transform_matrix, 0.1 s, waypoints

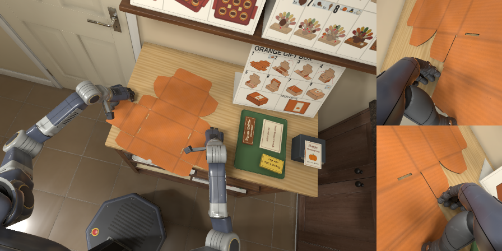R 595 -187 929, -1 -16 -99, 90 43 -8, 78, tips 15 0 125, 20 92 125, 4 94 125, -12 95 122, -28 96 107. L 568 260 929, 0 16 -99, -88 47 8, 80, tips 15 0 124, 20 -95 126, 4 -94 125, -12 -95 122, -28 -94 107. Base. Camera 269 -149 1876, 35 9 -93, 47 -88 9
right matrix: -0.438 0.899 -0.005 0.595 0.888 0.431 -0.163 -0.187 -0.144 -0.076 -0.987 0.929; gripper: 0.078; thumb: 0.015 0.000 0.125; index: 0.020 0.092 0.125; middle: 0.004 0.094 0.125; ring: -0.012 0.095 0.122; little: -0.028 0.096 0.107
left matrix: -0.480 -0.877 -0.002 0.568 -0.866 0.474 0.161 0.260 -0.140 0.079 -0.987 0.929; gripper: 0.080; thumb: 0.015 0.000 0.124; index: 0.020 -0.095 0.126; middle: 0.004 -0.094 0.125; ring: -0.012 -0.095 0.122; little: -0.028 -0.094 0.107
base: 0.000 0.000 0.000

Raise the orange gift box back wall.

right matrix: -0.453 0.891 -0.016 0.583 0.881 0.445 -0.162 -0.187 -0.137 -0.087 -0.987 0.927; gripper: 0.077; index: 0.022 0.091 0.126
left matrix: -0.451 -0.893 -0.012 0.562 -0.882 0.443 0.162 0.261 -0.139 0.084 -0.987 0.927; gripper: 0.078; index: 0.021 -0.092 0.126; little: -0.028 -0.096 0.107
base: 0.000 0.001 0.000
